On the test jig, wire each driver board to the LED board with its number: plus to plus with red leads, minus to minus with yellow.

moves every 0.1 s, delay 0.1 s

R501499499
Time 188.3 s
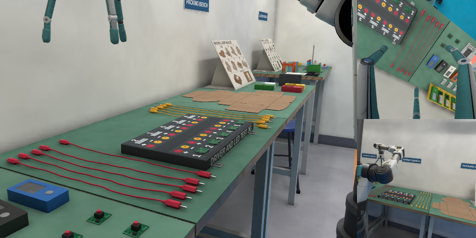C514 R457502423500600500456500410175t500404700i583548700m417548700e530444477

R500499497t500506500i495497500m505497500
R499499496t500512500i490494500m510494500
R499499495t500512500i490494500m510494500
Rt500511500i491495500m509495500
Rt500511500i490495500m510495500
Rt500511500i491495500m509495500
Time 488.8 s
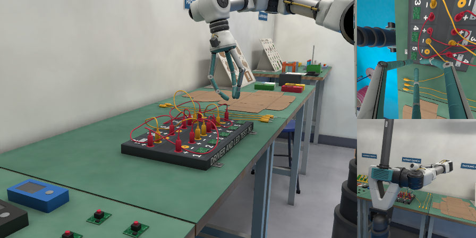C514 R545548514526595485441528576023t500483699i515509700m485509699e593469584

R528512532487487488500
R529513531487487488500e522523514
R529514531487487488500e521520512
R529515530486488488500
R528519528486489489500
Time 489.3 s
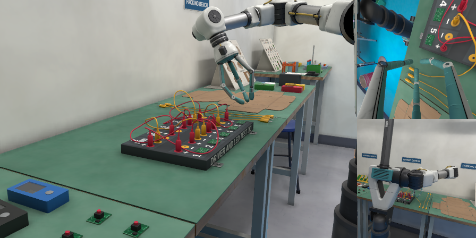C514 R560554528547584474435553554023t500483699i515509700m485509699e603480591

R525523523487490490500
R522525516489491492500
R515523508493494495500
R509518501
R504510498
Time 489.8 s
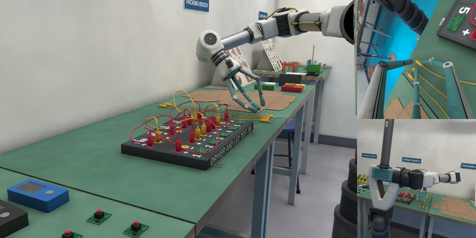C514 R570563536561572466437569535023t500483699i515509700m485509699e607489592

R502504498500500500500
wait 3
R500499498
hold
R500500498
R500501498
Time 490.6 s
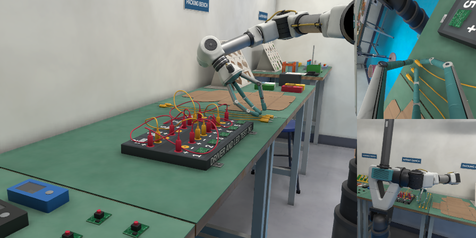C514 R571565535561572466437570534023t500483699i515509700m485509699e607490592

hold
hold
hold
R505504498500499500500
R509509496500498500500e503501501
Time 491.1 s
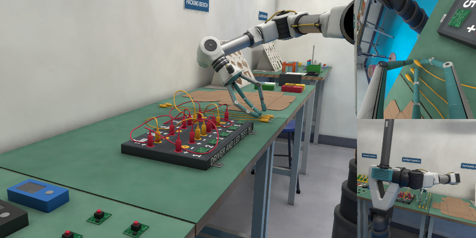C514 R571566535561572466437570534023t500483699i515509700m485509699e607490592

R510513496
R506513497501498500500
R503511498
R501508499t500502500i497498500m502499500
R501505499t500504500i496498500m504498500
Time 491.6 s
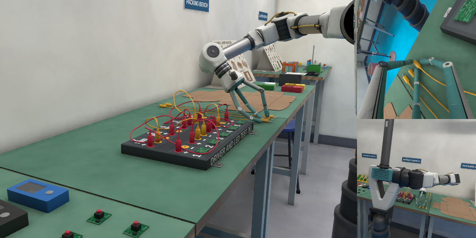C514 R573572535562572468436570533021t500483699i515507699m485507699e606491592

R501504499t500504500i496499500
R501503499t500504501i496500501m504500501
Rt500504500i500503501m500504501
Rt500501500
Rt500504498i494501499m506501499
R501496499t500508497i489497497m511497497
